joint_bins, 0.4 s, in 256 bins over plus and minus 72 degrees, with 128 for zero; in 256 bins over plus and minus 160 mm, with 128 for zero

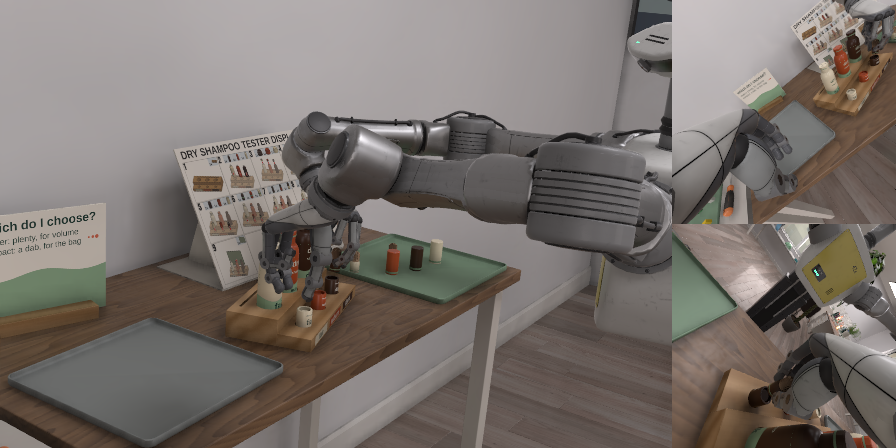R joints 81 31 -66 61 128 -103 -123, 646 -63 934, -3 29 -96, -98 18 9, 11, tips 16 36 134, 26 65 136, 6 62 135, -11 46 60. L joints 113 112 -115 139 75 -47 41, 500 399 1052, 0 0 -100, -97 25 0, 30, tips 15 -28 134, 26 -74 136, 7 -74 135, -11 -43 71. Torso joints 679. Base. Camera -22 1462 1497, 39 -88 -28, -90 -42 7

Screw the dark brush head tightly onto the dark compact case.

126 126 128 125 126 128 126 0 128 129 128 128 127 128 128 127 127 128 128 128 128 128 128 128 128 128 128 74 128 128 128 128 128 128 128 128 128 128 128 128 128 128 128 128
